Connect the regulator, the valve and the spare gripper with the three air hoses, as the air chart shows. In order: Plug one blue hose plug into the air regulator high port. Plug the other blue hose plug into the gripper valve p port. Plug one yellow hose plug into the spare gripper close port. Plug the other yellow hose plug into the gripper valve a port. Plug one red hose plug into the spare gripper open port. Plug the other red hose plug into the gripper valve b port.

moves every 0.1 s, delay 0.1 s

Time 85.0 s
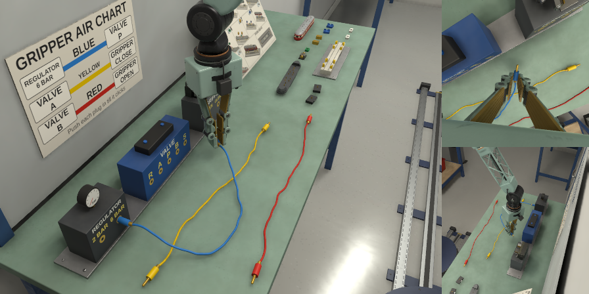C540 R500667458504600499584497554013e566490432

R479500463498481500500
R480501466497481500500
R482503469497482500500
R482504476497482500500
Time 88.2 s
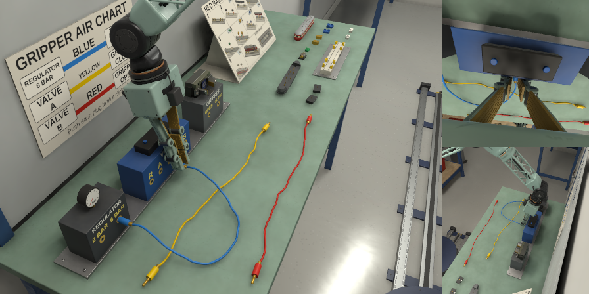C540 R478669441521597490542500591029e548512425

hold
hold
hold
hold
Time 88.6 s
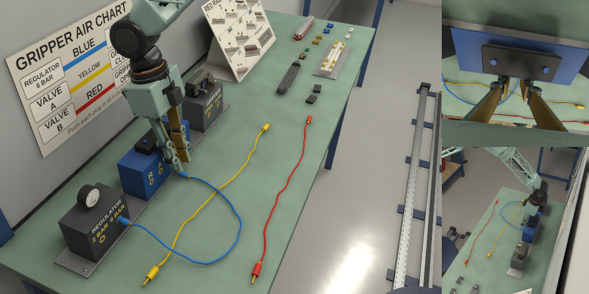C540 R478669441521597490542500591030e548512425

R500500499501500503500
R501500499503500505500
R502499499504500509500
R502500499505501512500
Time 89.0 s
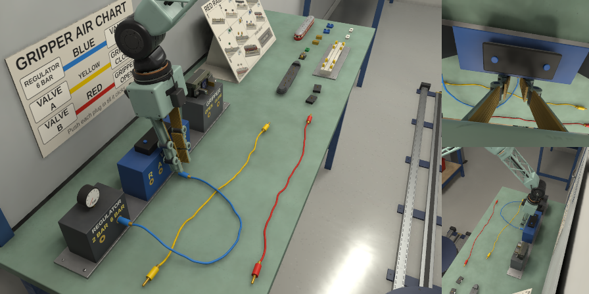C540 R478669441516598493542499591030e549509424

R503500499505501511500
R503499499505500509500
R501500500503500506500
R502499499502500503500
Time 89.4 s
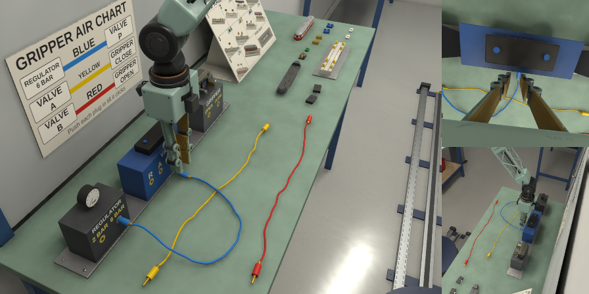C540 R479669441501600500543500590030e556498421

hold
hold
hold
R500501500500500500471
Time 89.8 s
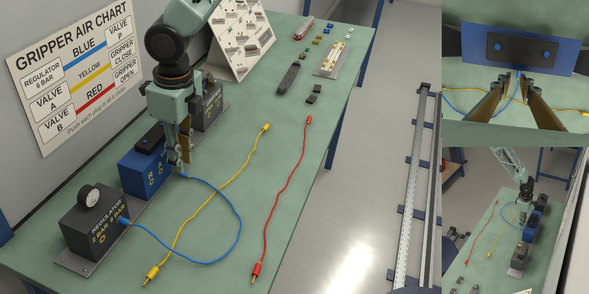C540 R479669441500600501543499590030e556497420

hold
R500500500
hold
hold
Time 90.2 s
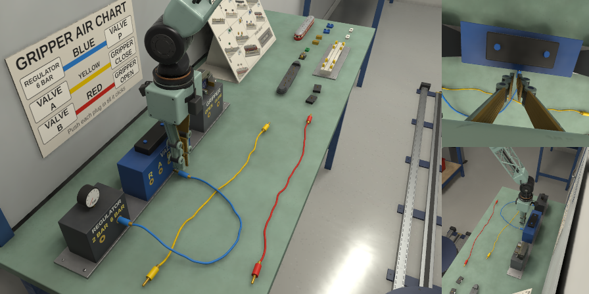C540 R479669441500600501543499590000e556497420

hold
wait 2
R496500502
R493500503
R492500504
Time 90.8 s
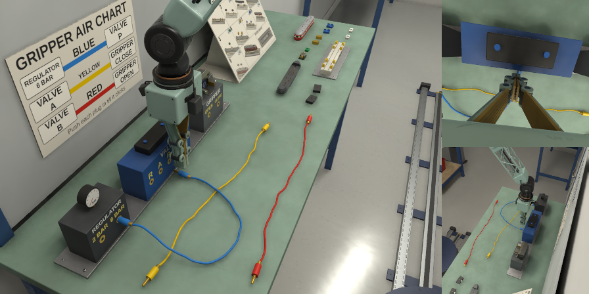C540 R478669441500600501543499590000e556498421

R493500504
R493500504
R493500503
hold
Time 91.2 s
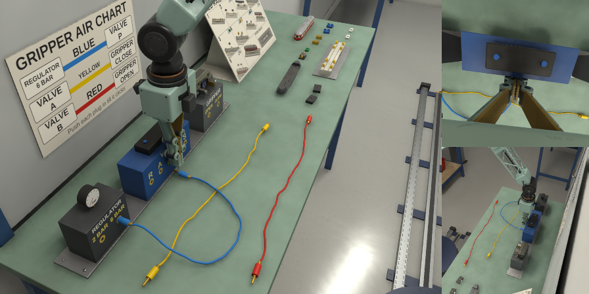C540 R475669443500600501543499590000e555500421

hold
hold
R502497499500500500530
R504494498
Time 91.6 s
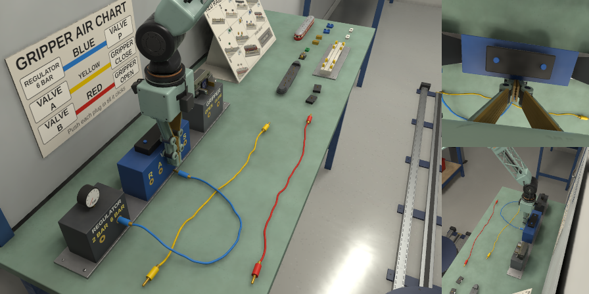C540 R474669443500600501543499590000e555500421

R508492497
R512494498
R514501500500501501500
R514509502
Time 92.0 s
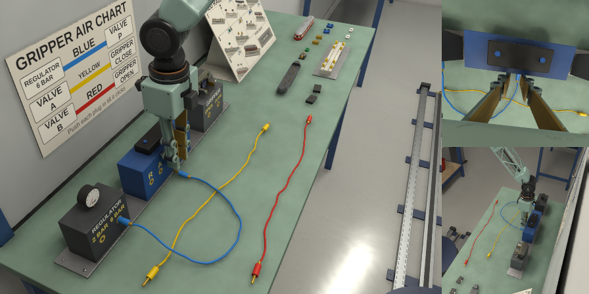C540 R478666442500600501543499590030e557496421

R511513502500501501500
R506512501
R502508500500501500500
R500506500
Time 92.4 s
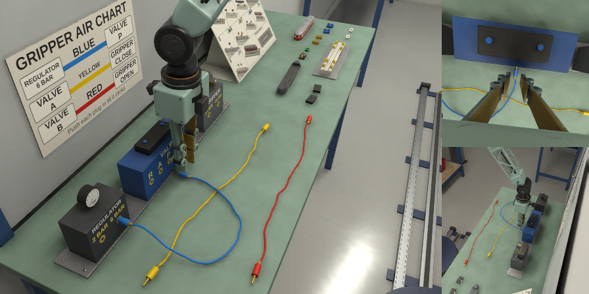C540 R482671442498600501544500590030e557496422

hold
hold
R500505500
R500511500
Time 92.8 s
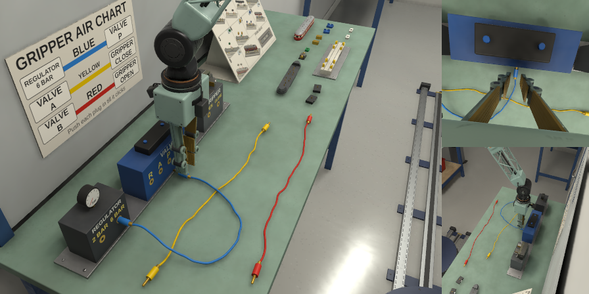C540 R482672442498600501545500589030e557497422

R500515500
R500514500499500499500
R500512500
R499511500500500500500
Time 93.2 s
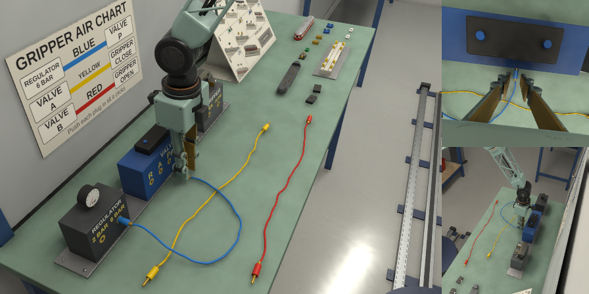C540 R482678442500600500545500589030e554502423

R500507500
R500503500
R500502500
hold
